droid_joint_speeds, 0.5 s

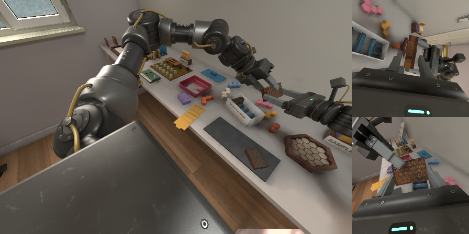R joints 74 14 -65 79 -35 7 -112, 651 117 211, 23 94 -23, 97 -24 0, 80. L joints 108 46 -104 104 -30 5 -23, 641 147 229, 48 -68 -56, -18 -70 69, 42. Torso joints 678. Base. Camera 100 60 522, 42 51 -75, 77 -64 0

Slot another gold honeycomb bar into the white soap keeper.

[0.00, 0.00, 0.00, 0.00, 0.00, 0.00, 0.00, 0.31, 0.00, 0.00, 0.00, 0.00, 0.00, 0.00, 0.00, 0.82, 0.000, 0.000, 0.000, 0.000]
